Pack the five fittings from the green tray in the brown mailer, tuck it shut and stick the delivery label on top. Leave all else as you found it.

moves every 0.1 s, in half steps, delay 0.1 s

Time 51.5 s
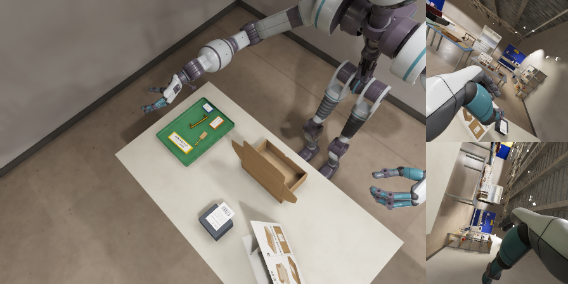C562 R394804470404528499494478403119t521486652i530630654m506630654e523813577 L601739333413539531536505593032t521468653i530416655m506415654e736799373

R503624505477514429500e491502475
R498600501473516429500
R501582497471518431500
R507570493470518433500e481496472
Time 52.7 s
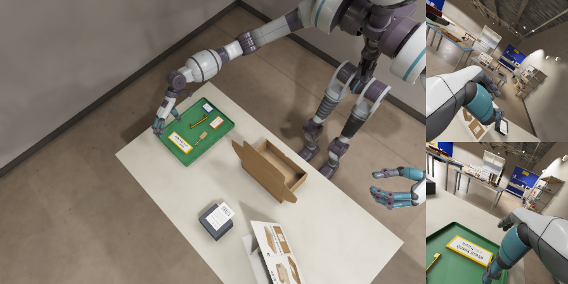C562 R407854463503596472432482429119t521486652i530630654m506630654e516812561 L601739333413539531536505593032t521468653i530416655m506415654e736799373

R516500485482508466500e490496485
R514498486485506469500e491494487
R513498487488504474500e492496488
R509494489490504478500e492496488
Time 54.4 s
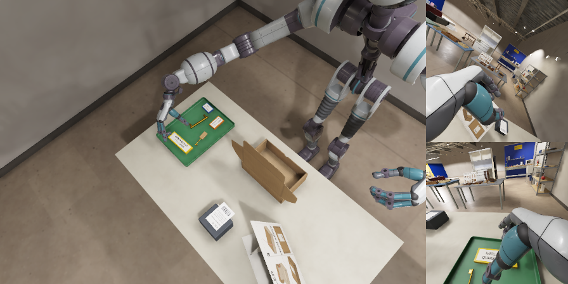C562 R415853456538579452422500437094t521486652i524629653m507573633e512810555 L601739333413539531536505593032t521468653i530416655m506415654e736799373

hold
Rm500499495
Rt500501500i499499500
R497528495504496502500t500504501i500496500m500500499 L498510501
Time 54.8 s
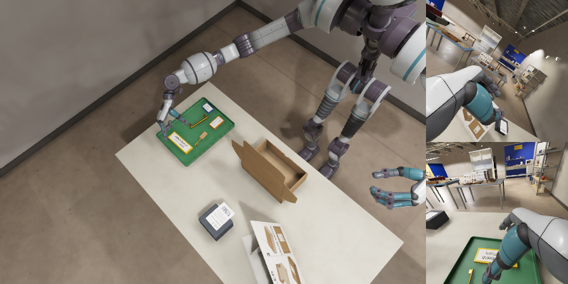C562 R415853456538579452422500437083t522486652i522626654m508554594e512810555 L601739333413539531536505593032t521468653i530416655m506415654e736799373

R491566487510488508500t500507501i500493500 L494524502499502498500
R493574486513488508500t500509501i500493499 L484552501499504496500
R495548489509492506500t500510501i500493499 L475580502499508491500
R498524497505496504500t500510500i500493499 L473600506498510489500
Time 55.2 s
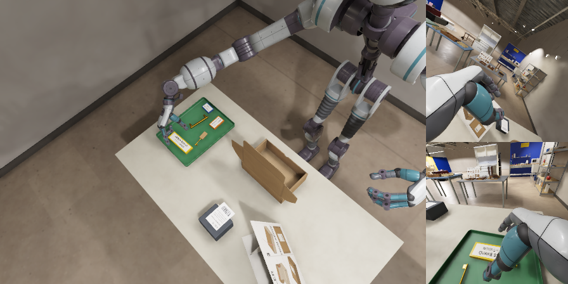C562 R414863454538583459426500433071t522493653i522616655m508554593e511811548 L600744334414540532537505593032t521468653i530416655m506415654e736801374

Rt500511500 L472606509498510489500
R501498502501500502500t500511500i500495500 L471610510498510489500
R500500500t500504500i500496500 L468612507498510489500
Rt500504500 L469612504498510489500
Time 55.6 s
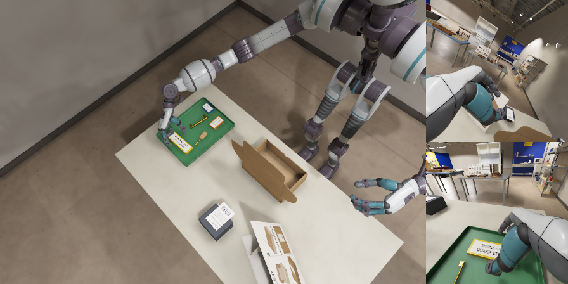C562 R414866454537585462427500431055t522507653i522609654m508554593e510810546 L594767336420547538544503590032t521468653i530416655m506415654e737807379

Rt500503500i500495500 L468612507498510489500
Rt499499500i499499500 L471608507496510491500
Rt500501500 L473600506496508491500
Ri500501500 L479578504497506492500
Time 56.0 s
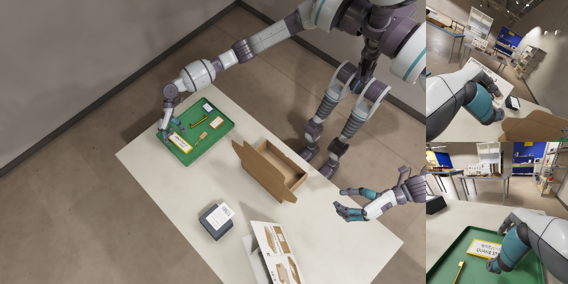C562 R414866454537585462427501431049t522510653i522604655m508554593e510810546 L587791337427553543552502586032t521468653i530416655m506415654e735811382

L485552503498504494500
L492526503
hold
hold
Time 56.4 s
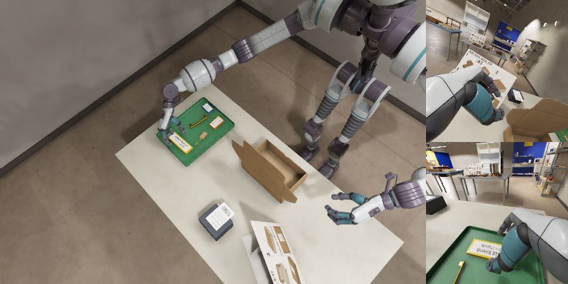C562 R414866454537585462427501431049t522510653i522605655m508554593e510810546 L584804338431557545555500584032t521468653i530416655m506415654e734813383

hold
hold
R500500500
hold
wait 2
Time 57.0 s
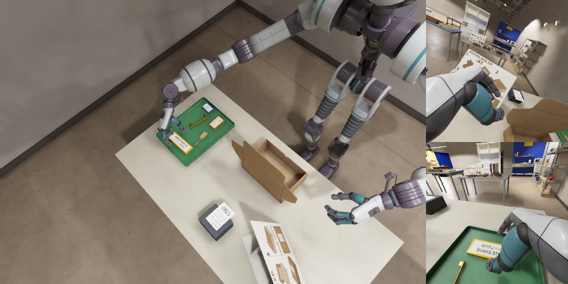C562 R414866454537585462427501431049t522510653i522605655m508554593e511810546 L584804338431557545554500584032t521468653i530416655m506415654e734813383

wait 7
R503504498
R506506498500498500500
R509508499
R508506497500498500500
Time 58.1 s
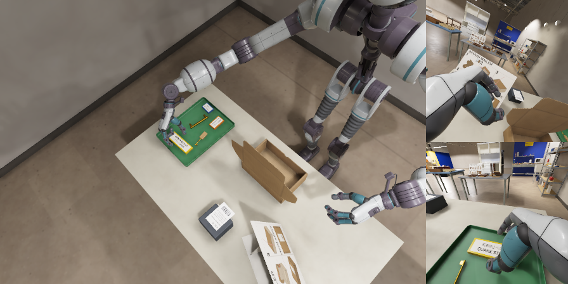C562 R415867454537585462428501431049t522510653i522605655m508554593e511811546 L584804338431557545554500584032t521468653i530416655m506415654e734813383

R508506497502498499500
R508506497
R508506497500498500500
R508508497
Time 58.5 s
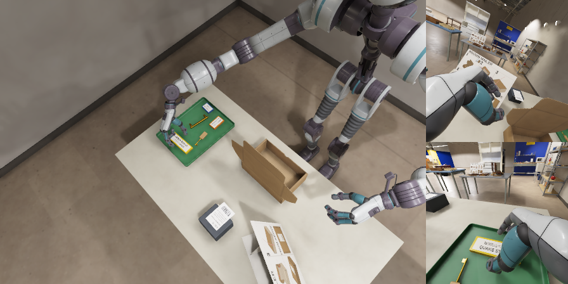C562 R416868454538585463429501430049t522510653i522605655m508554593e511811546 L584804338431557545554500584032t521468653i530416655m506415654e734813383

R506506498500498500500
R506508498
R504510499
R503512501
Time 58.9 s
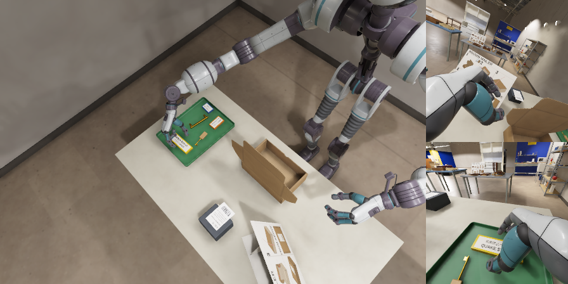C562 R418870453538585463429501429049t522510653i522605655m508554593e512812546 L584804338431557545554500584032t521468653i530416655m506415654e734813383

R500512500
R500512500
R500510500
R500510500
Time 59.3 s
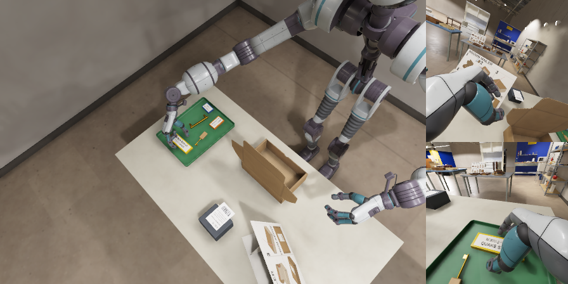C562 R418873453538585463429501429049t522510653i522605655m508554593e512813545 L584804338431557545554500584032t521468653i530416655m506415654e734813383

R500512500
R500512500
R500500500
Rt498501500
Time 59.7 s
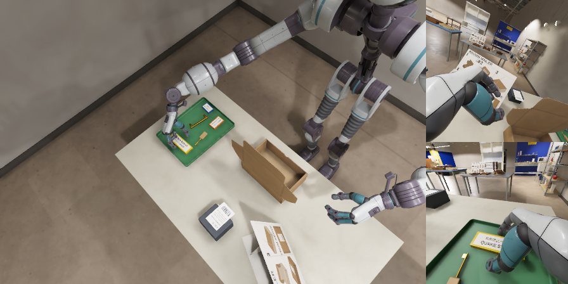C562 R418874453538585463430501429049t522510653i522605655m508554593e512813544 L584804338431557545554500584032t521468653i530416655m506415654e734813383

hold
Rt499500500
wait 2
R498502501t499500500
R498504501t499502500i499498500
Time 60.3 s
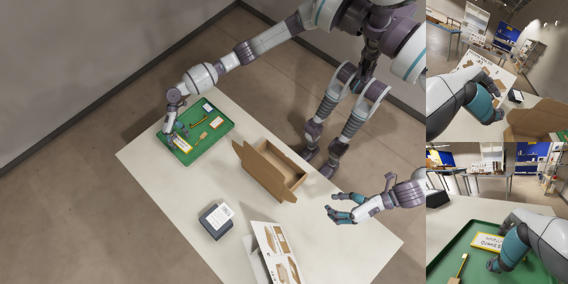C562 R418874453538585463429501429049t522511653i522605655m508554593e512813545 L584804338431557545554500584032t521468653i530416655m506415654e734813383

R500506500t499505500i499495500
Ri500495500
Ri500495500
Rt499504500i500495500
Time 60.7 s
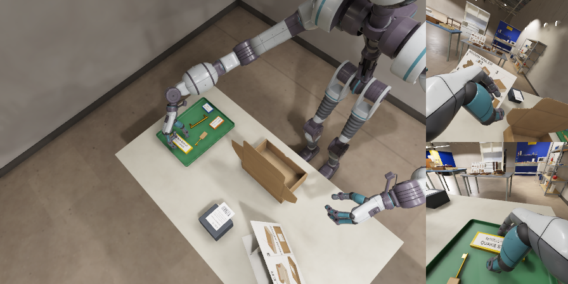C562 R418874453538585463429501429045t522513653i521602655m508554593e512813544 L584804338431557545554500584032t521468653i530416655m506415654e734813383

Rt499504500i500495500
Rt499504500i500495500
Rt499504500i500495500
Rt499504500i500495500
Rt499504500i500495500
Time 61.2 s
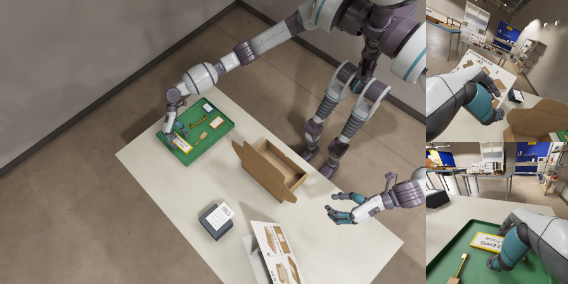C562 R418874453538585463429501429040t523516654i522598655m508554593e512813544 L584804338431557545554500584032t521468653i530416655m506415654e734813383

Rt499504500i500495500
Rt499505500i500495500
Ri500495500
Rt498505500i500495500
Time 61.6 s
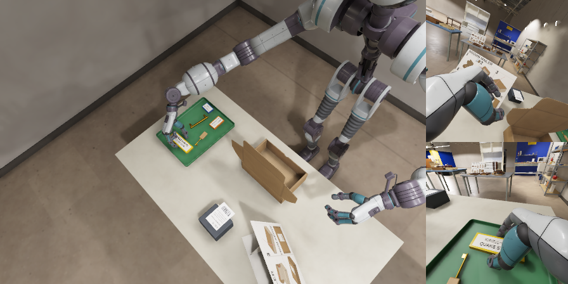C562 R418874453538585463429501429035t523519654i522594655m508554593e512813544 L584804338431557545554500584032t521468653i530416655m506415654e734813383

Rt498505500i500494500
Rt498505500i500494500
Rt498506499i500494500
Rt499503499i500497499
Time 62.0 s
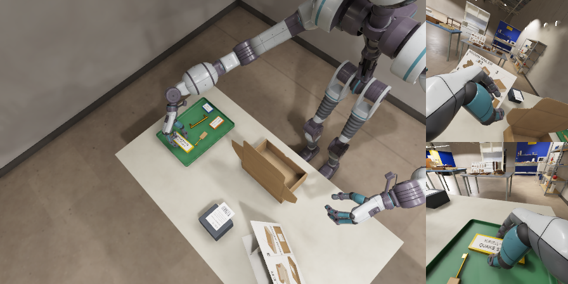C562 R418874453538585463429501429030t523521654i522589655m509554593e512813544 L584804338431557545554500584032t521468653i530416655m506415654e734813383

Rt499508498i501492498m500500498
R501506502t500513498i502488497m500499496
Rt500515498i502486498
Rm500500496
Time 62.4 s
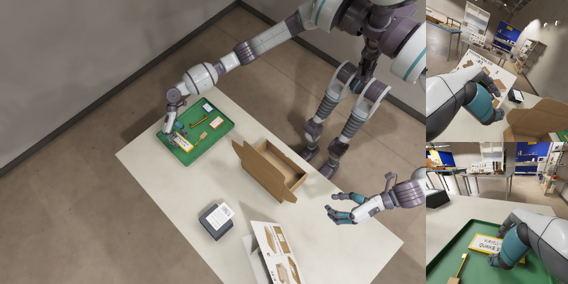C562 R418874453538585463429501429028t523522653i523588654m509554590e512813545 L584804338431557545554500584032t521468653i530416655m506415654e734813383

Rm500500496
Ri501487497m500500496
Rm500500496
hold
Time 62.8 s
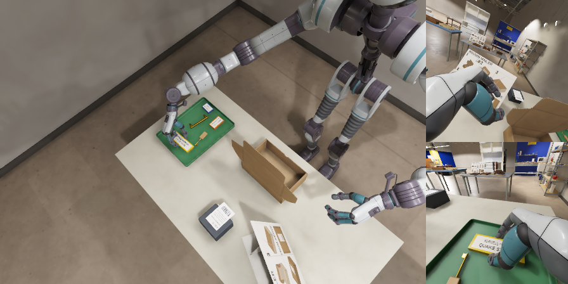C562 R418874453538585463429501429028t523522653i523587655m509554585e512813545 L584804338431557545554500584032t521468653i530416655m506415654e734813383

R500500500t500514498m500500496
R503492501
R508480504m500501497
R518466509
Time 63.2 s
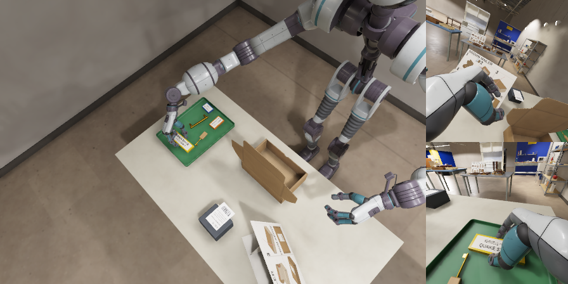C562 R418873453538585463429501429028t522523653i522587655m509554581e513813545 L584804338431557545554500584032t521468653i530416655m506415654e734813383

R544456523498500501500
R571450535m500501498
R595446535496500501500
R611442523496500501500
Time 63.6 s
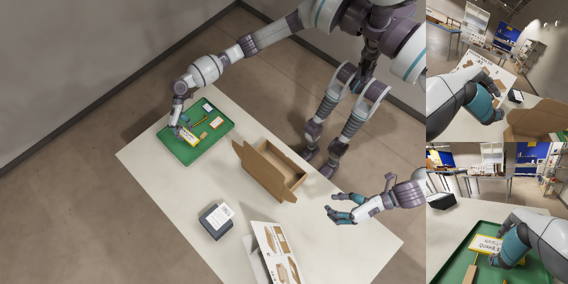C562 R429863459537585463429500429029t522523653i522587655m509555579e518815560 L584804338431557545554500584032t521468653i530416655m506415654e734813383

R618442508
R619442495496498498500
R622446484
R620448475496496498500
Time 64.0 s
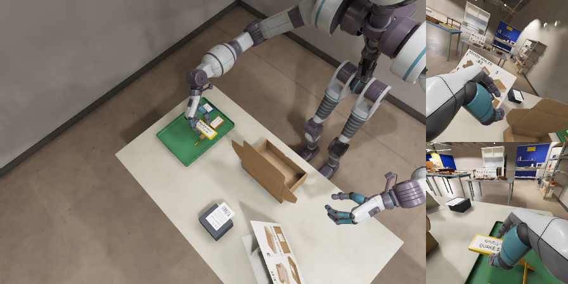C562 R454851460535585461429498430029t522523653i522587655m509556578e528815581 L584804338431557545554500584032t521468653i530416655m506415654e734813383

R620448468497496499500
R619450462
R618454458499496498500
R617460452499494498500
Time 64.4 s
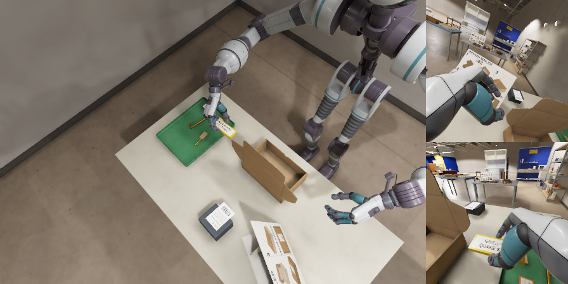C562 R479840452535585461430496429029t522523653i522587655m509556578e534815589 L584804338431557545554500584032t521468653i530416655m506415654e734813383

R616464447499494498500
R616470443501494497500
R613476439501494497500
R610484434499494498500
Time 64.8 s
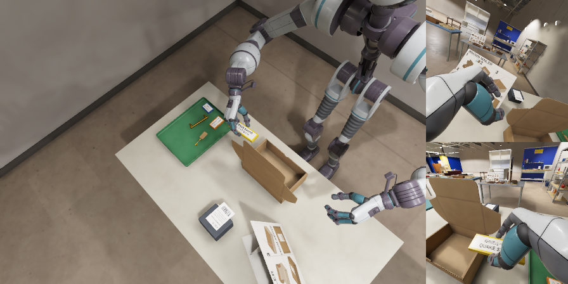C562 R504833440537585463432497426029t522523653i522587655m509556578e537820586 L584804338431557545554500584032t521468653i530416655m506415654e734813383

R608496428499492498500
R603506424501492497500
R594524421503492498500
R583542419502492499500e533552416
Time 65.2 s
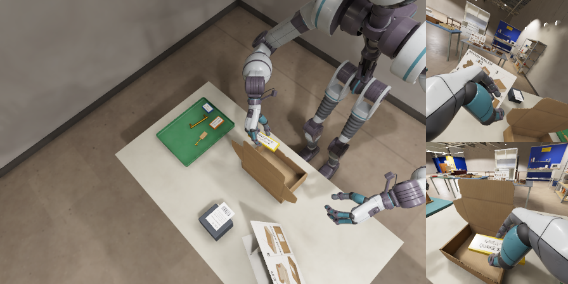C562 R527833425540585465436498423029t522523653i522587655m509556578e540829572 L584804338431557545554500584032t521468653i530416655m506415654e734813383

R568562419501492497500e539546424
R556578425501492497500t502514498
R535588436502492499500
R520596451502494499500
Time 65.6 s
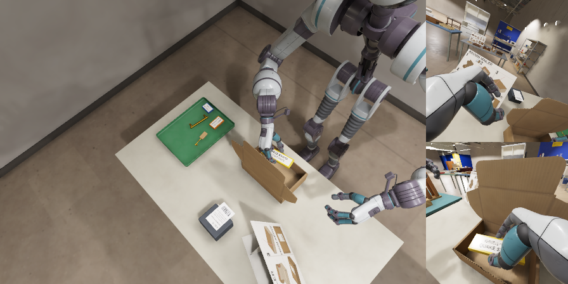C562 R541847408543585469441500419029t522523653i522587655m509556578e547839556 L584804338431557545554500584032t521468653i530416655m506415654e734813383

R511594469
R506590484500498500500
R501576494
R497558499
